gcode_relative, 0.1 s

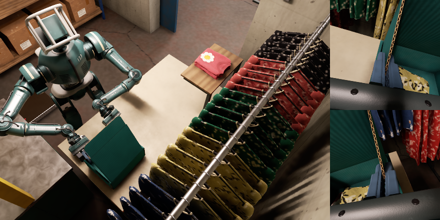R 592 -223 215, 92 4 -38, 3 -100 -3, 4. L 550 28 207, 90 19 -40, 21 -98 2, 3. Base. Camera 1206 -268 1501, -39 37 -84, 66 75 3

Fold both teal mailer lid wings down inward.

T1 G91 G1 X-2.5 Y-0.4 Z-3.6 A0.2 B-1.8 C0.0 S4.4
T2 G91 G1 X-1.6 Y0.0 Z-4.0 A0.1 B-1.4 C-0.2 S4.2
